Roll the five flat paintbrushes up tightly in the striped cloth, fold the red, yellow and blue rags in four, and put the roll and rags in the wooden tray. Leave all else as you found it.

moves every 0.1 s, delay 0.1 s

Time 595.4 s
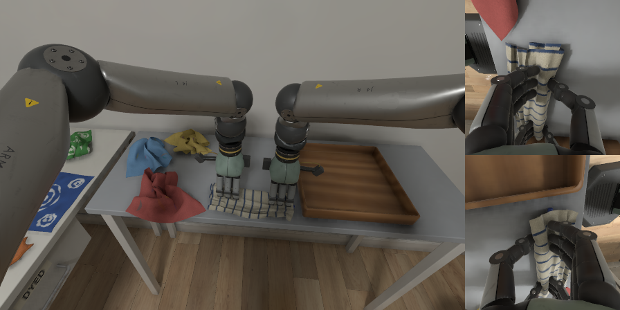C541 R535632358499600495487495401020t500479645i523517646m500516646r477518647e584532311 L501631364500600494514506599014t500517643i523487646m500485646r477484645e447532323

hold
hold
hold
hold
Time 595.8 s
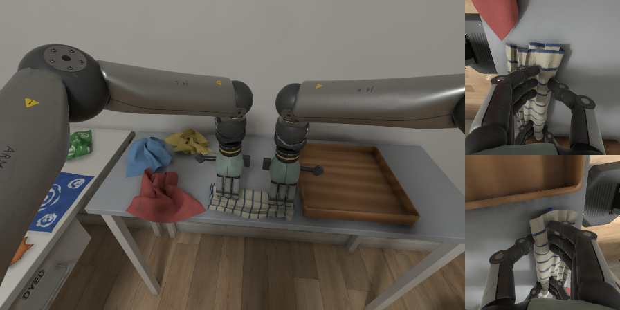C541 R535632358499600495487495401020t500479645i523517646m500516646r477518647e584532311 L501631364500600494514506599014t500517643i523487646m500485646r477484645e447532323

hold
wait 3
R500503500
R500502500 L500503499
R500502499 L499502499
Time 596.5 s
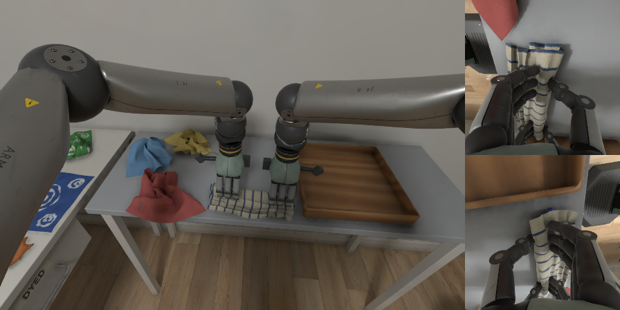C541 R535632358499600495487495401020t500479645i523517646m500516646r477518647e584532311 L501631364500600494514506599015t500517643i523487646m500485646r477484645e447532323

R500501499
L500502499
hold
hold
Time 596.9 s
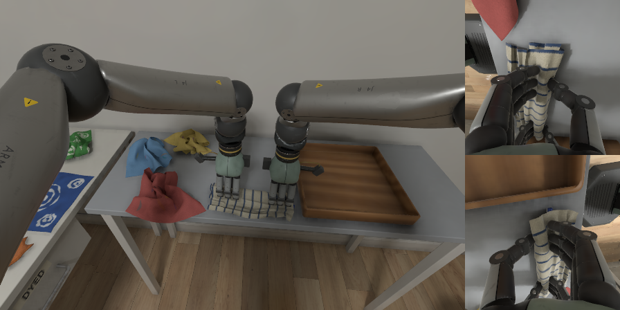C541 R535632358499600495487495401020t500479645i523517646m500517646r477518647e584532311 L501631364500600494514506599014t500517643i523487646m500485646r477484645e447532323

hold
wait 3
Rt500497500i500504501m500504501r500503500 L499501499t500499500i500497500m500498500r500498501
R500501499t500488500i500514501m500514501r500513500 Lt500512502i500485501m500487501r500487502
Rt500480500i500521501m500522501r500520500 Lt500522502i500477501m500478501r500482502
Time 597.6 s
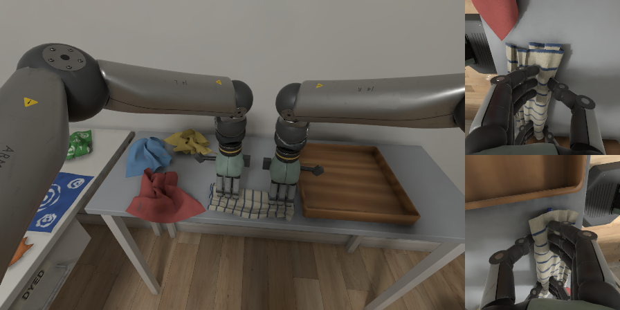C541 R535632358499600495487495401022t500478645i523519646m500518646r477519647e584532311 L501631364500600494514506599016t500517644i523485646m500484646r477483646e447532323

R500501498501500500500t500482499i500519500m500522500r500519500 L500501498501500500500t500523501i500477500m500477500r500481501
Rm500518499r500516499 L500501498t500518500m500480500r500481500
Rm500513498r500512499 Lt500509500m500486499r500484499
Rt500497500m500508499 L499501498501500500500t500504500m500495500r500487499
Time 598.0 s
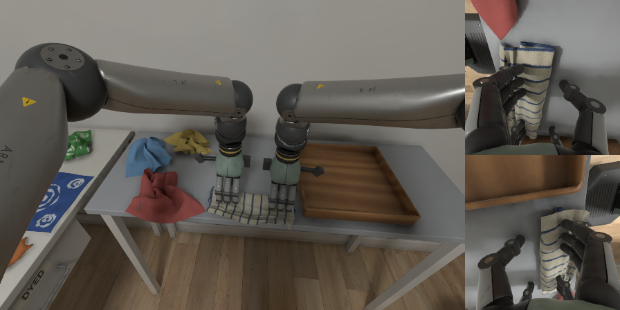C541 R535632358499600495487495401064t500460645i523539647m500541646r477540646e585532310 L501631363500600495514505599062t500539645i523461647m500459647r477462647e447532322

Rm500501500 Lm500502500
R500500499501500500500m500496501
Rr500498501 L500501499m500505500r500503500
R500501499m500496501r500496501 L500501500501500500500r500506500
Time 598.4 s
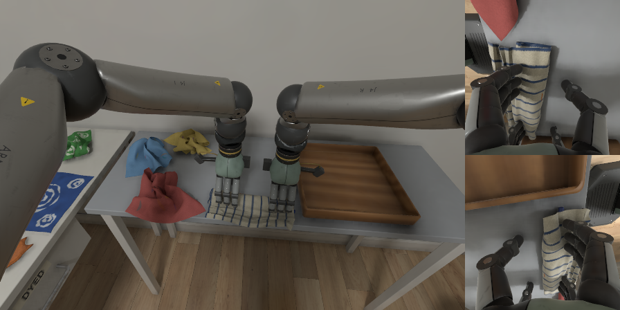C541 R535632358499600496487496401068t500458645i523540647m500544646r477545646e585532310 L501632363500600496514504599066t500541645i523460646m500457646r477453646e446532322

Rr500496501 Lm500505501r500507501
R499501499501500499500m500497500r500496500
Rm500497500r500496500 L500501499501500500500m500504500
R500501499
